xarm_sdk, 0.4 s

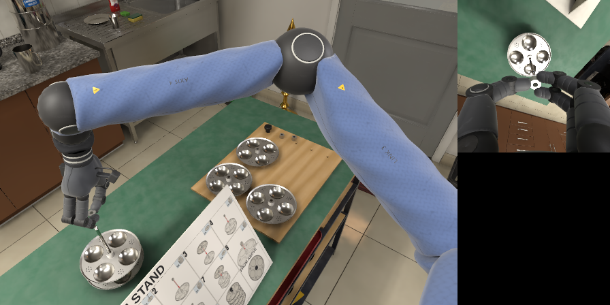R 781 262 252, -1 17 -99, -70 70 13, 6, tips 0 -16 158, 15 14 160, -15 12 159. Base. Camera 175 240 894, 62 -40 -68, -58 -81 -4
arm.set_servo_cartesian([781.2, 261.6, 251.6, 172.7, 6.3, -135.9])
arm.set_gripper_position(33)
arm.move_thumb(0.0, -15.8, 158.3)
arm.move_index(15.2, 13.7, 160.2)
arm.move_middle(-15.2, 11.6, 159.3)
base.move(0.0, 0.0, 0.0)

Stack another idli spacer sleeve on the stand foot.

arm.set_servo_cartesian([782.4, 274.3, 252.1, 172.7, 6.8, -136.0])
arm.set_gripper_position(0)
arm.move_thumb(0.0, -7.7, 154.0)
arm.move_index(15.2, 3.4, 153.8)
arm.move_middle(-15.2, 5.6, 156.3)
base.move(0.0, 0.1, 0.0)
